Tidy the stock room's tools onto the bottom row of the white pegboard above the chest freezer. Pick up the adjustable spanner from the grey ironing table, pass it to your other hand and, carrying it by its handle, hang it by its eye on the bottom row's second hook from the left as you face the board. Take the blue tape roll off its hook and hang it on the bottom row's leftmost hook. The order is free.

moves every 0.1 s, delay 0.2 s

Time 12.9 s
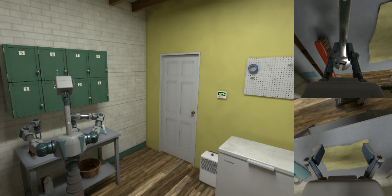C511 R282696718501600500419500441096e353655751 L171715727500600500581500558022e191663649

hold
hold
L502496498
L503496497
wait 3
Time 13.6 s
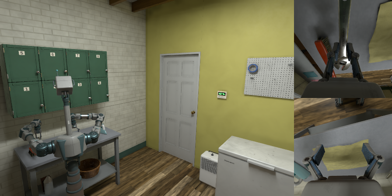C511 R282696718501600500419500441096e353655751 L171715727500600500581500558022e191663649

hold
R501498499499501500500 L502497499500500499500
R500498499497503499500 L504496498501500499500
R500497500494505499500 L506496498502500498500
R499496501492507498496 L508495498503501497500e499498496
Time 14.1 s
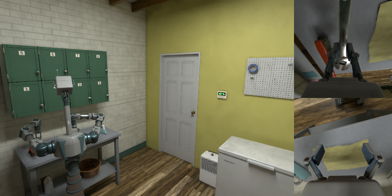C511 R282696718501600499419500442096e353655751 L171715727500600500581500558022e191663649

R498496501490510497500 L510494498504502497500
R498496501488511497495 L512493497505502496500
R498495501487512497500 L515492496506502494500
R497495501486512497500 L518490496507502493500
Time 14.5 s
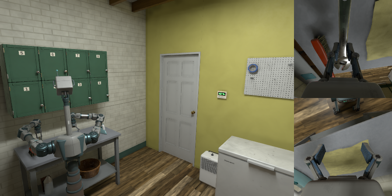C511 R281695718503599487413497451092e353657752 L174714727504600505582494557022e189662645

R497495501487512497500 L519490496508502493500
R497495501487512497496 L519490496508503493500
R497495501487512497500 L519490496508503493500
R497495502487512497500e502507502 L520490496508503493500
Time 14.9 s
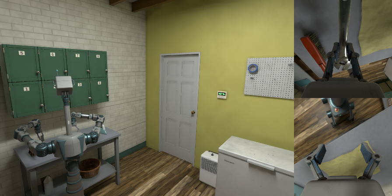C511 R279693719504594467405494469091e353661753 L181711726513598515583481553022e185662637

R498495502487512497500e503507502 L520491496508503493500
R498495501486513497496e503508502 L519490496508503492500
R497495501486513497500 L519490496508503492500
R496495502487512497500 L519491496508503493500
